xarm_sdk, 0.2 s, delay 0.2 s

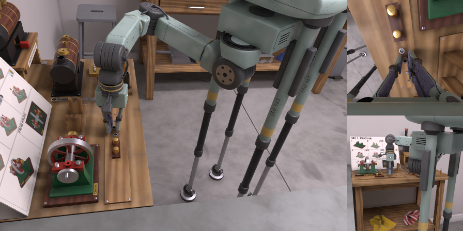R 598 -149 36, 0 0 -100, 72 -69 0, 13. Base. Camera 955 425 666, -56 -51 -65, -73 68 9
arm.set_servo_cartesian([598.5, -148.7, 36.0, 179.7, -0.1, 46.0])
arm.set_gripper_position(89)
base.move(0.0, 0.0, 0.0)

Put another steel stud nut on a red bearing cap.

arm.set_servo_cartesian([637.9, -132.2, 99.0, 179.7, -0.1, 38.4])
arm.set_gripper_position(72)
base.move(0.0, -0.1, 0.0)
